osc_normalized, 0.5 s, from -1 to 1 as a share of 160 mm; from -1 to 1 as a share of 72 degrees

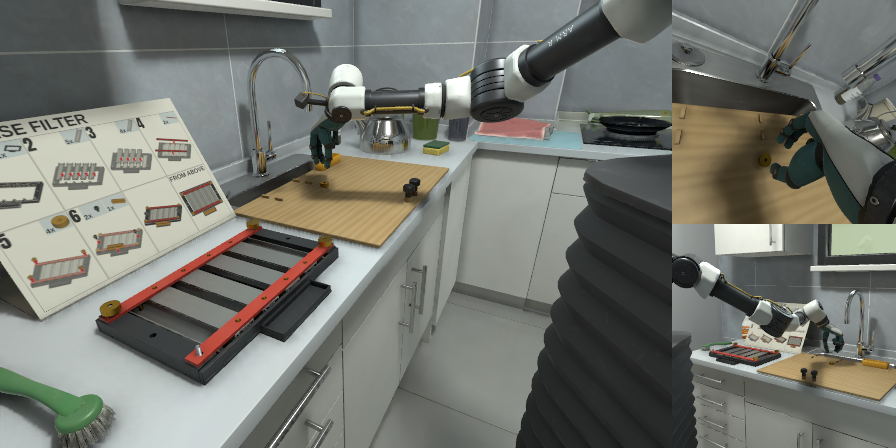R 393 -723 86, 0 0 -100, 32 -95 0, 31, tips 15 24 124, 24 70 126, 6 70 125, -10 40 66, -21 39 60. Base. Camera 489 249 359, -12 -90 -43, -99 14 -2

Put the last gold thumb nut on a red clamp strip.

[-0.007, 0.001, -0.299, 0.001, 0.000, -0.007, 0.31, 0.000, 0.000, 0.000, 0.000, 0.006, 0.000, 0.000, 0.006, 0.000, 0.000, 0.000, 0.000, 0.000, 0.000, 0.000, 0.000, 0.000, 0.000]
